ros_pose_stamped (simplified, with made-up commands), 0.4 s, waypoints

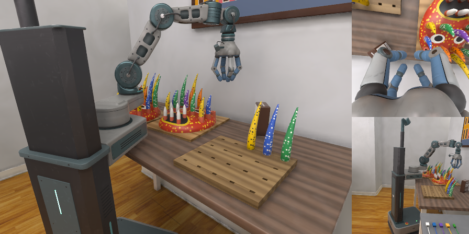R 440 -375 1059, 0 0 -100, 90 44 0, 33, tips 0 -26 157, 26 0 157, 0 27 157, -26 0 158. Base. Camera -567 -506 1203, 88 34 -32, 35 -94 -3
pose: {position: {x: 0.4399, y: -0.3750, z: 1.0589}, orientation: {x: 0.531, y: 0.848, z: 0.001, w: 0.001}}
gripper: {position: 0.0332}
thumb: {thumb_x: 0.0000, thumb_y: -0.0257, thumb_z: 0.1572}
index: {index_x: 0.0262, index_y: 0.0000, index_z: 0.1572}
middle: {middle_x: 0.0000, middle_y: 0.0265, middle_z: 0.1570}
ring: {ring_x: -0.0257, ring_y: 0.0000, ring_z: 0.1575}
base: {forward: 0.0000, left: 0.0000, turn_left: 0.000}

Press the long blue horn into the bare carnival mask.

pose: {position: {x: 0.3336, y: -0.4793, z: 1.0423}, orientation: {x: 0.553, y: 0.833, z: 0.001, w: 0.000}}
gripper: {position: 0.0340}
thumb: {thumb_x: 0.0000, thumb_y: -0.0258, thumb_z: 0.1569}
index: {index_x: 0.0264, index_y: 0.0000, index_z: 0.1572}
middle: {middle_x: 0.0000, middle_y: 0.0264, middle_z: 0.1569}
ring: {ring_x: -0.0256, ring_y: 0.0000, ring_z: 0.1576}
